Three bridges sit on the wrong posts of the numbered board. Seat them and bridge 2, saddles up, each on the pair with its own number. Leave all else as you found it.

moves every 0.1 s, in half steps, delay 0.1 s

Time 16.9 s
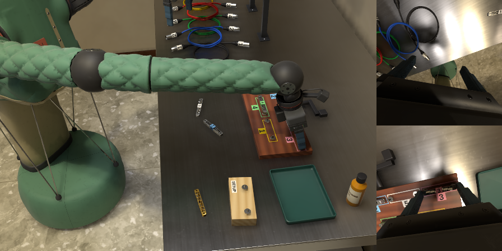C543 R568715462526597502508500400084e427657476 L484676573500600500448500415110e491638697

R494500501500500500510
hold
hold
hold
R494490498
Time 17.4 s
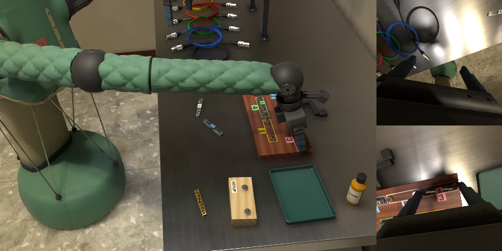C543 R568716462525597502508500400094e427658477 L484676573500600500448500415110e491638697

R493478500
R493460512
R492446531499500502500
R492450558
R490474584500500504500
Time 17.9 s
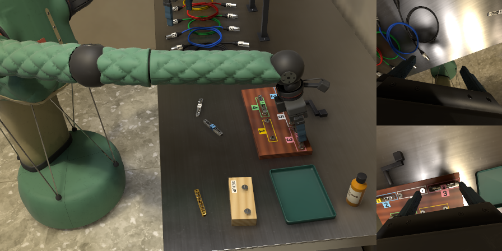C543 R567707469525597502508500400094e426652478 L484676573500600500448500415110e491638697

R489490597500500504500
R489500604500500504500e524496544
R488496601500500504500
R487494603501500506500
R488496599501500506500
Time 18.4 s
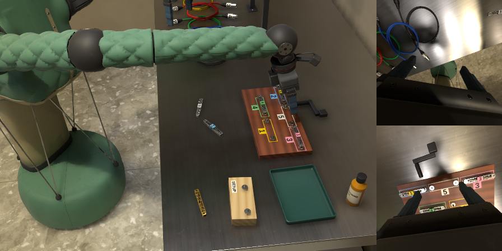C543 R565706496520598501508500400094e427644484 L485676573500600500448500415110e491638697

R489498592500500504500
R491504575
R492508547501500503500
R493508522
hold
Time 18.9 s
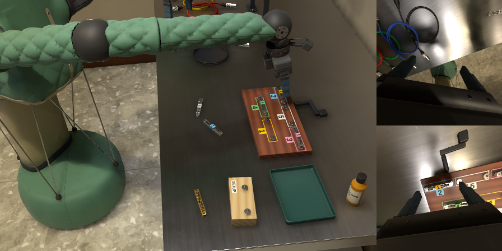C543 R564708512517599501508500400094e429643489 L484676573500600500448500415110e491638696

R496498500
hold
hold
R497506501
R496516500
R497524498
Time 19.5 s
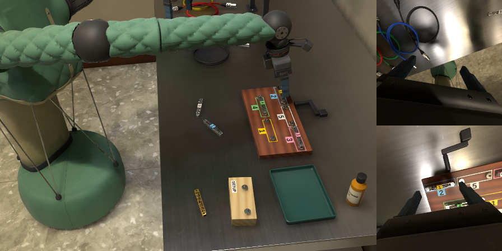C543 R564709512517599501508500400094e429644489 L484676573500600500448500415110e491638697

R497524498
R496520500
R496514500
R496506500
hold
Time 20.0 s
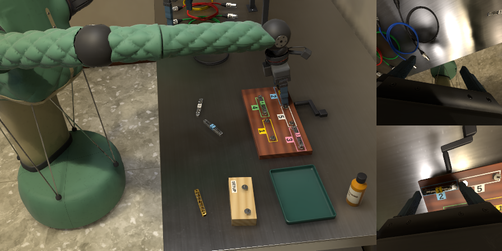C543 R564715512517599501508500400094e429646488 L484676573500600500448500415110e491638697

hold
R498496499500500500460
R498498499500500500460
R497498501500500500460
R496498500500500500490
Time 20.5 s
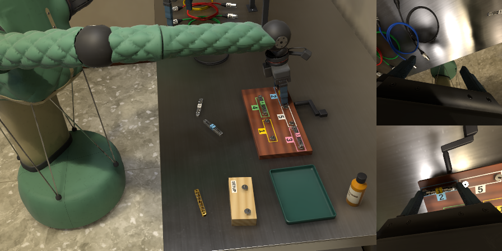C543 R564715512517599501508500400084e430647488 L485676573500600500448500415110e491638697

R496496500500500500490
R496492500500500500490
R496486500
R496476500
R496468500
R496470500
R496476500
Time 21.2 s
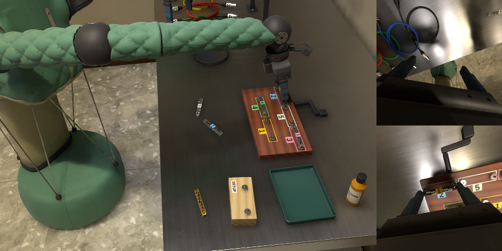C543 R564710512517599501508500400084e429644488 L484676573500600500448500415110e491638697

R497486501
hold
hold
hold
hold
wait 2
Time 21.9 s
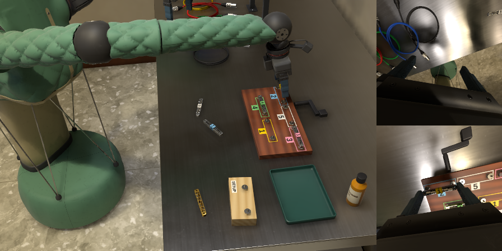C543 R564709512517599501508500400084e429644489 L484676573500600500448500415110e491638697

R495494497
hold
R496496500
hold
hold
R491496485
